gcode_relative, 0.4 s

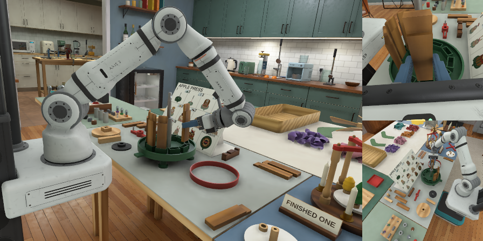R 469 -115 162, -31 88 -35, 95 32 -2, 35. Base. Camera -151 -797 428, 63 73 -26, 77 -63 7

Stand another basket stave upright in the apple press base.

G91 G1 X-0.2 Y1.8 Z-15.6 A0.6 B-0.3 C0.2 S24.9
